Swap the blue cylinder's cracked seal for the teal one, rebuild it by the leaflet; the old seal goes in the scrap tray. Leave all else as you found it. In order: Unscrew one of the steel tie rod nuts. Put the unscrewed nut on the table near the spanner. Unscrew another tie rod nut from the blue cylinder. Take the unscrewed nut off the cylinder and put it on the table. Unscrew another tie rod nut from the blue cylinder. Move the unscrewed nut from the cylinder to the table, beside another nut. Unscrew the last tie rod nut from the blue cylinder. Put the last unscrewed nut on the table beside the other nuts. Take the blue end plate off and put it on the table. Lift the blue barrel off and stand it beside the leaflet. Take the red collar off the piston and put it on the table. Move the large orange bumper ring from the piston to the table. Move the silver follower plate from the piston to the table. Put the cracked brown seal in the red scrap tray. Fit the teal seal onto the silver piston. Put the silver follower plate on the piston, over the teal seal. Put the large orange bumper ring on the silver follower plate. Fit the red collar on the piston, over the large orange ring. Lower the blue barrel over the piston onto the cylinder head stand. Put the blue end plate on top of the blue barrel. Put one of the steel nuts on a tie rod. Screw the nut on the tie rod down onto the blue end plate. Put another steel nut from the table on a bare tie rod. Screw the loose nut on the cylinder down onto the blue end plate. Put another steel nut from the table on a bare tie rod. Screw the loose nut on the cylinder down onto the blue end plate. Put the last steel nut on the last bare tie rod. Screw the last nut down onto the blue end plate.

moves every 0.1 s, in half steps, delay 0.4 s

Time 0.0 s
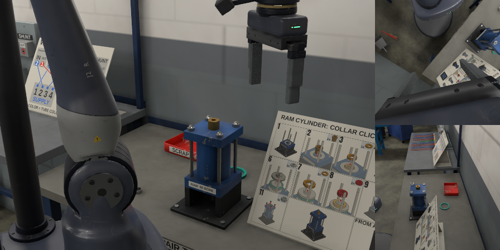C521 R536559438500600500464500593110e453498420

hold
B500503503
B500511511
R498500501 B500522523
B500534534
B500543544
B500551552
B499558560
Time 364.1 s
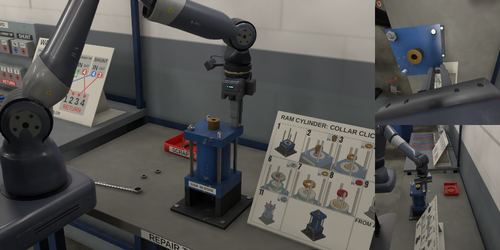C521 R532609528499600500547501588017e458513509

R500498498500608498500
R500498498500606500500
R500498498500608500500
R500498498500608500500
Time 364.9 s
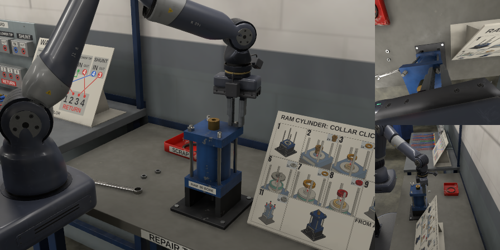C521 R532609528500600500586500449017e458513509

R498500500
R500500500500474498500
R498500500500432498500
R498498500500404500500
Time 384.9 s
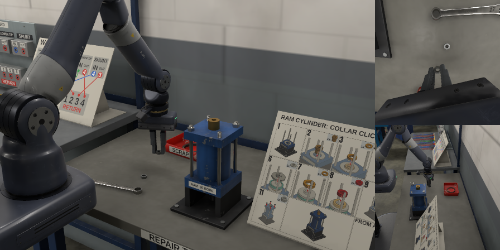C521 R479647576500600501401500512017e447520541

R549420453500430498500
R551426451498430500500
R555432448498430500500
R559434446500428500500
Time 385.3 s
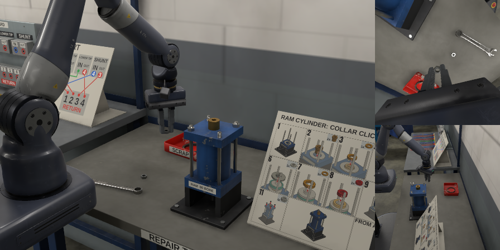C521 R486627568500600500408500460017e442510528

R558442444500430500500
R560448442500432498500
R555462446500438498500
R547474453498446500500
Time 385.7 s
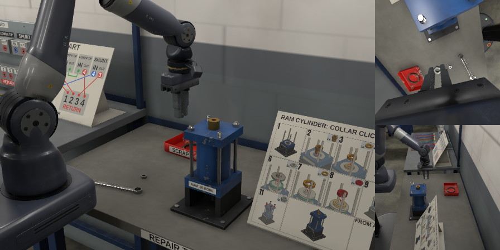C521 R497611557500600500441500419017e439506518

R536488466498452500500
R524500476500456500500
R513508487500460498500
R505512492500466498500
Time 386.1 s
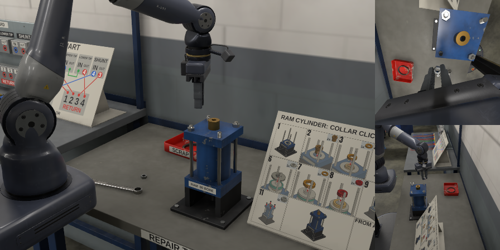C521 R510601545500600501485501401017e440505512

R502518496500478500500
R500522498
R500516500
hold
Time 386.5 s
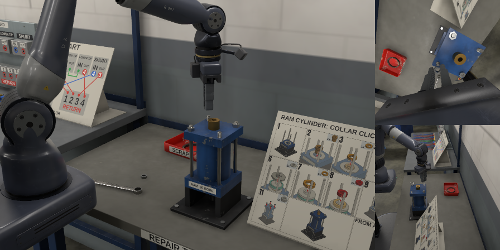C521 R514601541500600500517500402017e444506511

hold
hold
hold
hold
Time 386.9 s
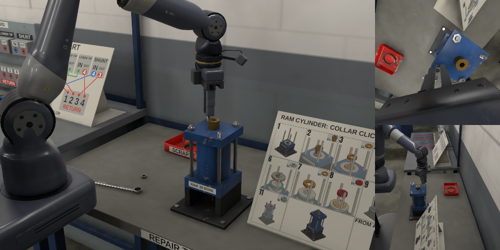C521 R515605540500600500524500403017e445507511

hold
R498500500500508500500
R498504500500524500500
R498508498500534500500
R498510498500536500500
R500508498500528500500
R498508500500514500500
R498506500
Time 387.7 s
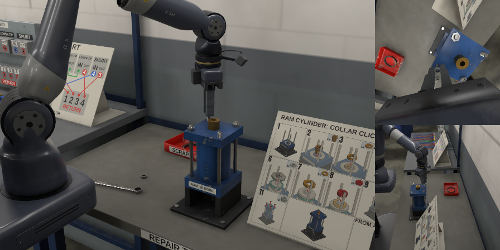C521 R515605540500600500515500401017e446507512

hold
hold
hold
hold
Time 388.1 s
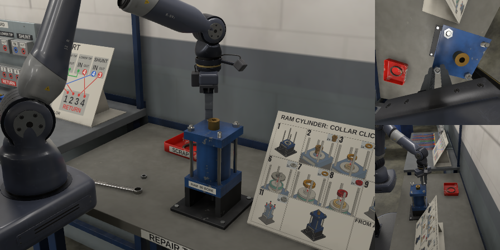C521 R515608540500600500496500400017e446507512

hold
R498502498500544500500
R498502498500588500500
R498504500500604502500
R498504500500606502500
R498502500500606500500
R498502500500606500500
